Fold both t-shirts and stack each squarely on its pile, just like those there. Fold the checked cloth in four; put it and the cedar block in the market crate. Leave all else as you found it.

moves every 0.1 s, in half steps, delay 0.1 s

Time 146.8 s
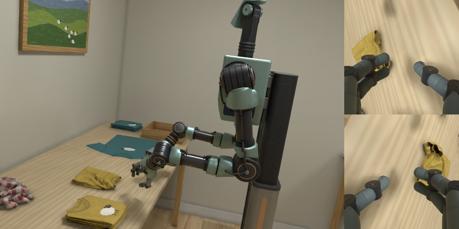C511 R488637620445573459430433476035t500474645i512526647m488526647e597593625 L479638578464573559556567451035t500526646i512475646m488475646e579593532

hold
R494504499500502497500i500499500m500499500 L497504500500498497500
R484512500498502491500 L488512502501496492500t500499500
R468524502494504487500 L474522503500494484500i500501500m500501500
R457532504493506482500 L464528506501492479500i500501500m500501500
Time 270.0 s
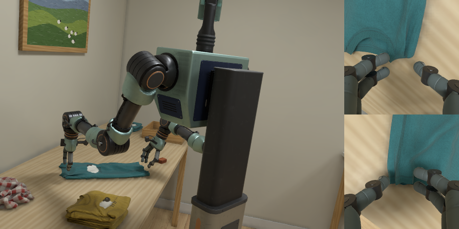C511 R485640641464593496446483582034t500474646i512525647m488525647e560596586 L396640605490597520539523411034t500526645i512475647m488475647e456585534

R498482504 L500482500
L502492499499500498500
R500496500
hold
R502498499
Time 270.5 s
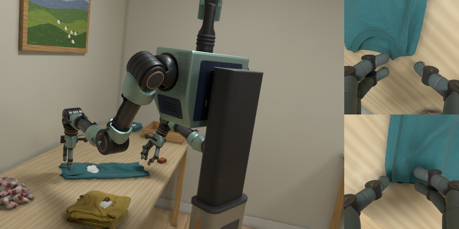C511 R484637642464593496445483582035t500473646i512526647m488526647e559596587 L395637605491598520539522411036t500527645i512475647m488474647e455585535

R500500500t500499500i500501500 Lt500501500i500499500m500499500
R494504508499498498500 L503498500502496499500
R484506518t500498500i500502500m500501500 L507498505502492496500t500501500i500498500m500498500
R473510530499498496500 L510500512501490492500t500501500
R462512536499498493500t500498500i500502500m500502500 L515500519501488489500t500502500i500498500m500498500
R454508535498498494500 L519500523503484487500
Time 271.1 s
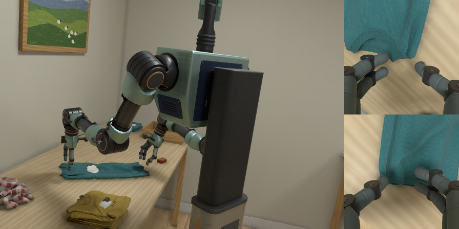C511 R480639647466594494444485581039t500471646i512527647m488527647e553594594 L397637607494598520545521413039t500528645i512473647m488473647e454584537

R447504530498496494500t500498500i500502500m500503500 L526500525501482486500t500502500i500498500m500498500
R443500525498494494500 L532498530500484484500
R441496520497494497500t500498500i500503500m500503500 L539498535502484483500t500502500i500497500m500498500
R439496516497494497500 L543498540503486485500t500502500m500498500
R441496510495492497500t500498500 L544498539503486485500t500502500m500498500
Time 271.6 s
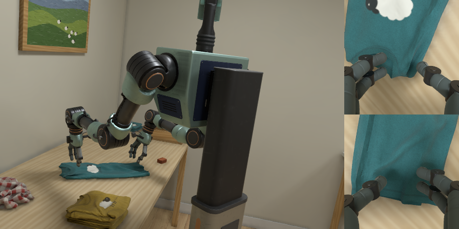C511 R467640654471595491440490580043t500469646i512530647m488530647e541589603 L404638614503598521558515420043t500531646i512470647m488471647e455581541

R442490501496492498500 L544494539503488485500t500502500
R445486496496492498500t500498500i500502500m500502500 L549494538503490485500t500502500i500498500m500498500
R448482490499492498500 L549490538501492486500
R457482488499492498500 L542490530501494489500
R467484488 L533492522501496492500t500501500m500499500
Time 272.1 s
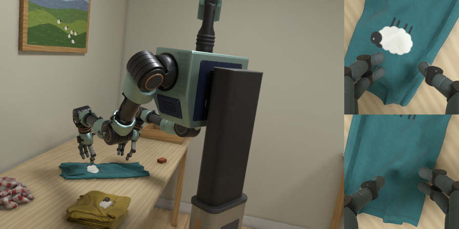C511 R451638654475596485434494575048t500467646i512532647m488532647e525579610 L417637625514596523568507427049t500533645i512468647m488468647e458577549

R480488491497496500500 L523494512501496494500
L512494506
R500496497500500500500
L502498499
hold
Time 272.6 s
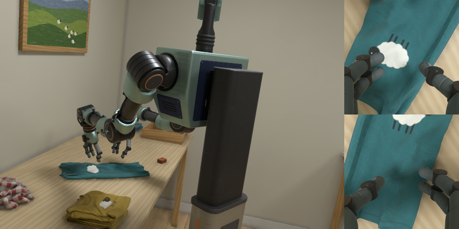C511 R447636653475595483432496573049t500467646i512533647m488533647e523577611 L421636628517596524570505429050t500534645i512467647m488467647e459577550

hold
hold
B500497502
B500492507
B500485514
B500479520
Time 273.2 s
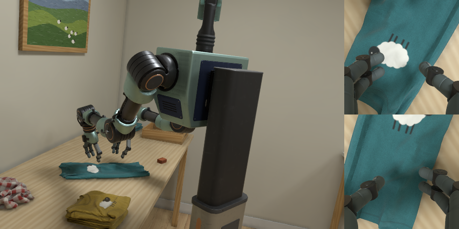C511 R447636653476596483431496573049t500467646i512533647m488533647e523577613 L420636628517596524571505430050t500534645i512467647m488467647e460577550

B500472526
B501466532
B501459539
B502453544
B502449548
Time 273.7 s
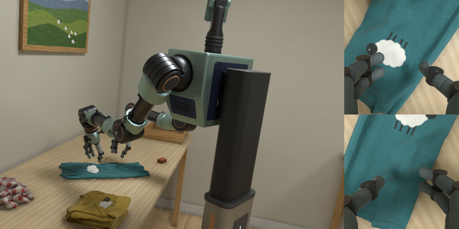C511 R446636654478596481425495566049t500467646i512533647m488533647e525577621 L422636626515596526577505437050t500534645i512467647m488467647e468577553

B502444552
B503439557
B503436560
B504432564
B504429566
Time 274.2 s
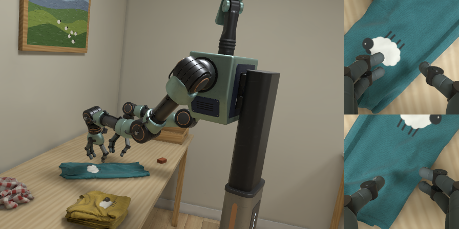C511 R443636657482596476412495548049t500467646i512533647m488533647e528577644 L426636625509596528589505455050t500534645i512467647m488467647e488577564

B505425570
B504426570
B504423573
B504425571
B505424571
